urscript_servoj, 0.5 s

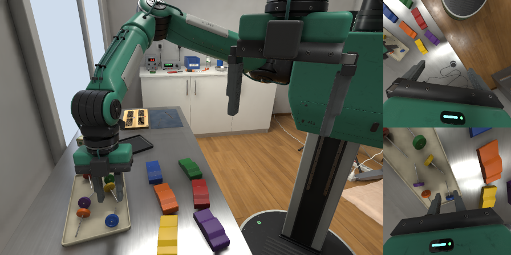R joints -58 130 34 90 115 -57 -15, 630 -421 883, 5 5 -100, -63 78 1, 32. L joints 107 1 -81 74 -76 103 -105, 569 -106 1134, 0 0 -100, 0 100 0, 110. Torso joints 578. Camera 862 -51 1238, -77 -49 -41, -55 84 2
servoj([-1.0139, 2.2762, 0.5909, 1.5677, 2.0025, -0.9955, -0.2703]) # right
rq_move(182) # right
servoj([1.8671, 0.0213, -1.4219, 1.2829, -1.3275, 1.7972, -1.8297]) # left
rq_move(0) # left
set_torso([0.578])

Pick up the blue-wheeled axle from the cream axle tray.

servoj([-1.0233, 2.2750, 0.5936, 1.5658, 1.9999, -0.9883, -0.2878]) # right
